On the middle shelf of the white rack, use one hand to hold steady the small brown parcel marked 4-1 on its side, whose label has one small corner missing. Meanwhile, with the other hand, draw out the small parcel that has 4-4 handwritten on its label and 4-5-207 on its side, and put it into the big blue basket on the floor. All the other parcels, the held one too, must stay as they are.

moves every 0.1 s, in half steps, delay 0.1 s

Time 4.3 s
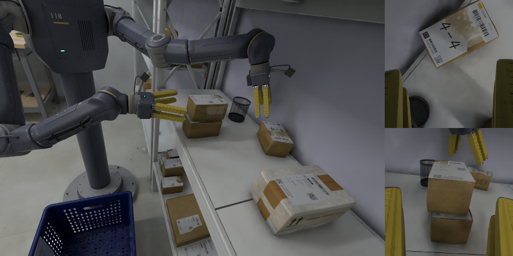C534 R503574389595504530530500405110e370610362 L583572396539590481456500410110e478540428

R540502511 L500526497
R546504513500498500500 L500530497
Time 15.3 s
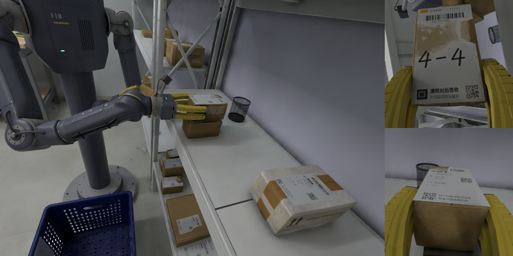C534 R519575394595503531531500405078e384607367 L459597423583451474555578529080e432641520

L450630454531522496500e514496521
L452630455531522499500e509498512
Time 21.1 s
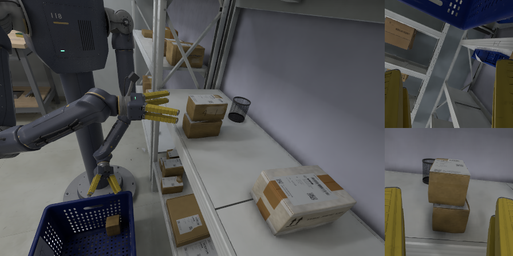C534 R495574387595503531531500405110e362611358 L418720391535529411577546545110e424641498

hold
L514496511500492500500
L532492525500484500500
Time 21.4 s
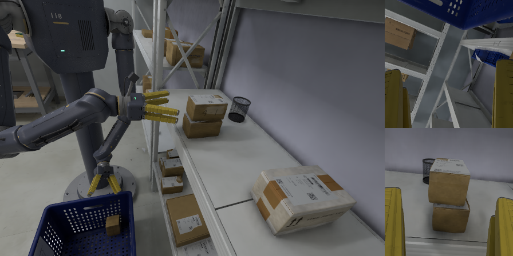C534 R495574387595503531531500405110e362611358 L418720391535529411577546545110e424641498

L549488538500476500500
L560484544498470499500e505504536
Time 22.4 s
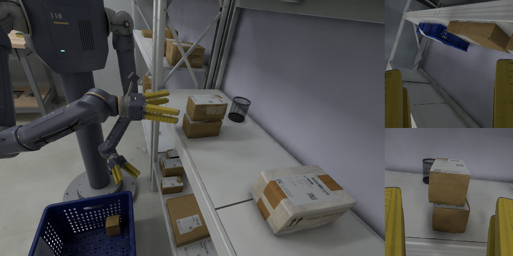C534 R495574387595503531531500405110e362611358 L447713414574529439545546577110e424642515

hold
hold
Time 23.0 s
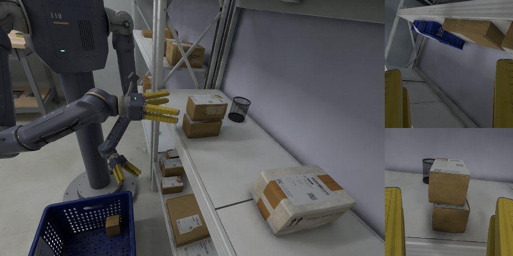C534 R495574387595503531531500405110e363611358 L447713414574530440544546577110e424642514

hold
hold
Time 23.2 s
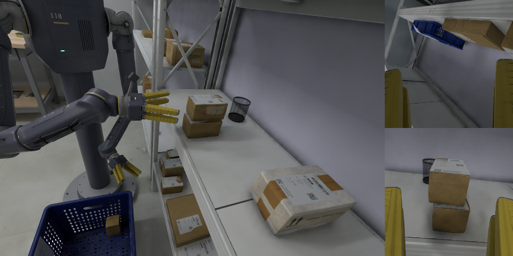C534 R495574387595503531531500405110e363611358 L447713414574530440544546577110e424642514

hold
hold
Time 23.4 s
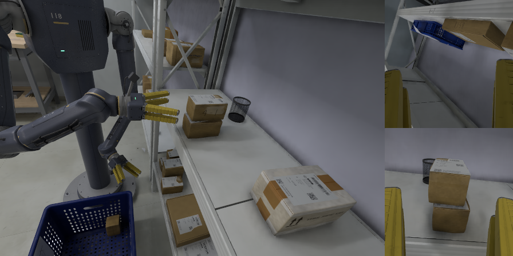C534 R495574387595503531531500405110e363611358 L447713414574530440544546577110e424642514

done
